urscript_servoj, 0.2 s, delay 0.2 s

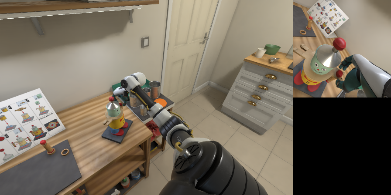R joints 28 38 83 52 -74 -23, 556 -441 959, 6 2 -100, 94 33 6, 37, tips 15 22 124, 24 72 125, 6 74 125, -10 41 60, -22 40 55. Torso joints 397. Base. Head -51 39. Camera 52 -72 1510, 48 -60 -64, -78 -63 1
servoj([0.4959, 0.6712, 1.4467, 0.9074, -1.2970, -0.4041])
rq_move(158)
set_thumb([0.015, 0.022, 0.124])
set_index([0.024, 0.072, 0.125])
set_middle([0.006, 0.074, 0.125])
set_ring([-0.010, 0.041, 0.060])
set_little([-0.022, 0.040, 0.055])
set_torso([0.397])
set_base([0.000, 0.000, 0.0000])
set_head([-0.8899, 0.6823])

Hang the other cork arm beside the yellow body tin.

servoj([0.5466, 0.6952, 1.4316, 0.9275, -1.3390, -0.4064])
rq_move(162)
set_thumb([0.015, 0.022, 0.125])
set_middle([0.006, 0.072, 0.125])
set_ring([-0.010, 0.040, 0.066])
set_little([-0.021, 0.040, 0.059])
set_base([0.000, 0.000, 0.0002])
